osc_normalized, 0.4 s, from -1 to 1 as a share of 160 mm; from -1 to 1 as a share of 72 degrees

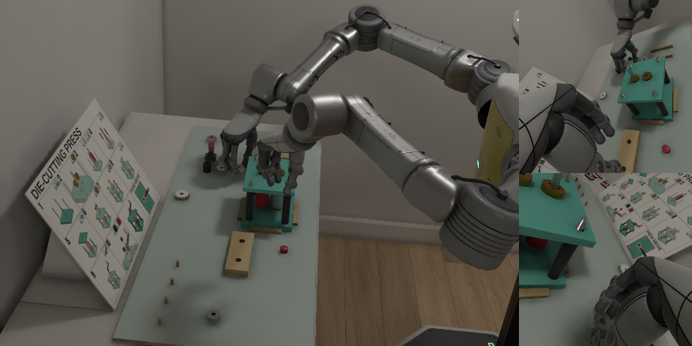R 716 -127 52, 0 0 -100, 64 76 0, 21, tips 16 32 134, 25 69 135, 7 70 135, -11 46 60. L 593 235 232, 0 0 -100, -65 76 0, 29, tips 15 -28 134, 25 -74 135, 7 -73 135, -11 -43 71. Base. Camera 562 1414 958, 6 -86 -51, -99 -10 5

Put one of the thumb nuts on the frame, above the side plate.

[-0.060, 0.112, 0.274, 0.000, 0.000, 0.000, 0.86, 0.000, 0.000, 0.000, 0.000, 0.000, 0.000, 0.000, 0.000, 0.000, 0.000, 0.000, 0.000, 0.000, 0.000, 0.000, 0.000, 0.000, 0.000, 0.43, 0.000, 0.000, 0.000, 0.000, 0.000, 0.000, 0.000, 0.000, 0.000, 0.000, 0.000, 0.000, 0.000, 0.000, 0.000]
